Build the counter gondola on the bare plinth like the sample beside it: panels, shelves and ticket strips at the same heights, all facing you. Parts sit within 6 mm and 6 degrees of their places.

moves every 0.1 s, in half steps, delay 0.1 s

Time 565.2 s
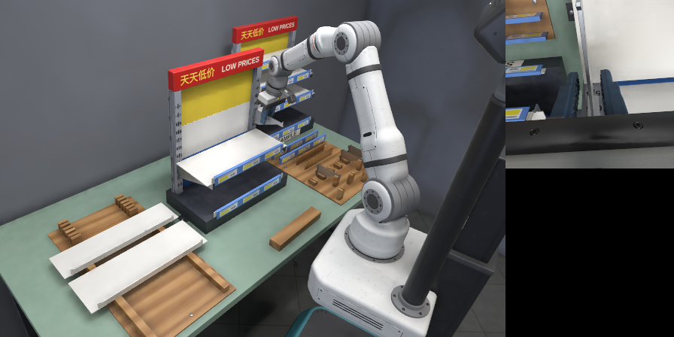C535 R526676578488598513430501428023e572572498

R503464501
R511454502500500500512
R531446511
R553448520
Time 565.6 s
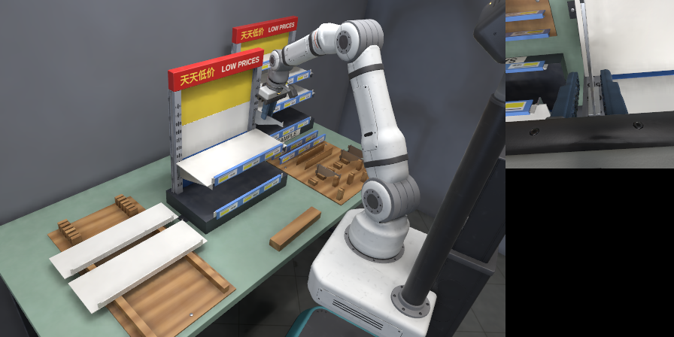C535 R528668579488598513430501428023e574569496

R580462532
R600482540
R613506546
R616528549498500501500
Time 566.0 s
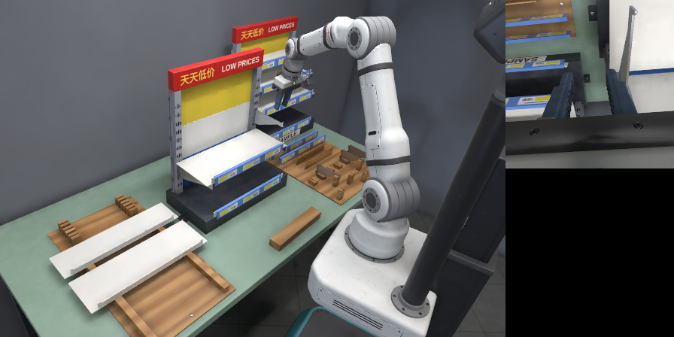C535 R545662585488598513430501428035e582568497

R614548550
R613560548
R608568546
R608570544
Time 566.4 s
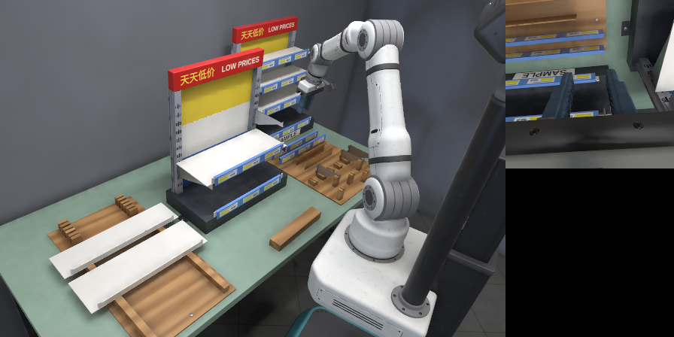C535 R568672595487598512430499428035e591573507

R607572542
R608572539
R608572539
R608572539
